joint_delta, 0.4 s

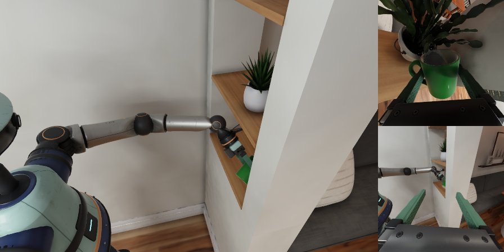R joints 32 57 18 90 -55 90 -37, 436 -342 342, 40 90 -16, 90 -42 -11, 80. L joints 79 21 -70 45 101 -52 -162, 708 100 120, 47 -60 -64, -7 -75 65, 78. Torso joints 435. Camera 384 -363 800, 14 75 -65, 98 -21 -4

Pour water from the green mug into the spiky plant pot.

R500501501501501500502500 L491586408700347677606477
